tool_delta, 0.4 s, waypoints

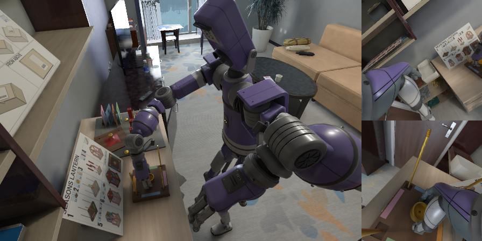R -196 839 572, 9 97 22, 14 21 -97, 57, tips 15 11 125, 24 83 125, 6 83 126, -10 40 66. L 67 430 210, 0 100 0, 97 0 23, 96, tips 15 12 123, 21 -106 124, 4 -106 125, -13 -107 122. Base. Camera 893, -3 63 77, 100 4 0

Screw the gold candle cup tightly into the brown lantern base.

R500501501501497487501t500500500i500500500m500500500r500500499 L500500500
